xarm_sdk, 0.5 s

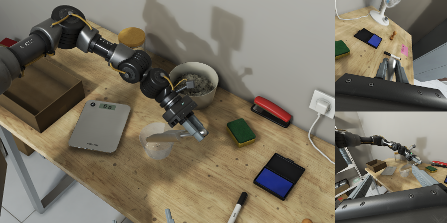R 460 -49 1166, -7 99 -7, 100 8 4, 110. L 660 283 1031, 59 -66 -46, -59 -74 32, 22. Camera 470 -540 2080, 7 66 -75, 99 -12 -1
right.set_servo_cartesian([460.3, -49.1, 1165.8, 148.7, -85.2, 125.7])
right.set_gripper_position(850)
left.set_servo_cartesian([660.2, 283.0, 1030.8, 145.3, -55.6, -8.6])
left.set_gripper_position(167)

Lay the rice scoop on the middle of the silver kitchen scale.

right.set_servo_cartesian([460.4, -49.4, 1165.9, 148.4, -85.3, 126.0])
left.set_servo_cartesian([656.4, 328.9, 1048.3, 105.7, -52.9, 23.6])
left.set_gripper_position(0)
